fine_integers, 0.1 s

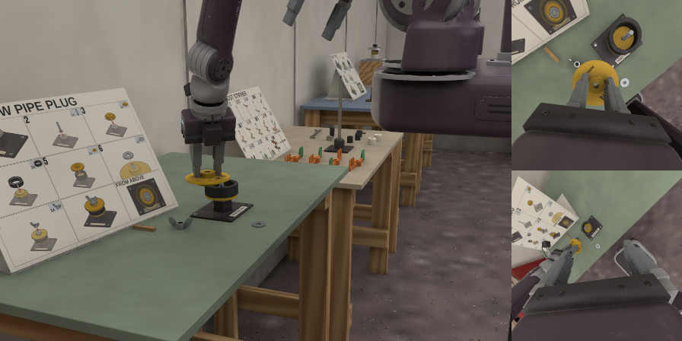R 333 -169 397, 43 3 -90, -57 -76 -30, 94. L 477 33 129, 21 -27 -94, -78 -63 1, 31. Base. Camera -20 970 395, 37 -89 -25, -92 -38 -1
33297,-16882,39683,-27264,9835,-6034,9400,47743,3321,12875,26605,-12746,4578,3085,0,0,0

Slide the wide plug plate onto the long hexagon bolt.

33304,-16860,39681,-27262,9826,-6038,9400,49024,-1598,14722,26598,-12589,4502,145,-10,5,-1
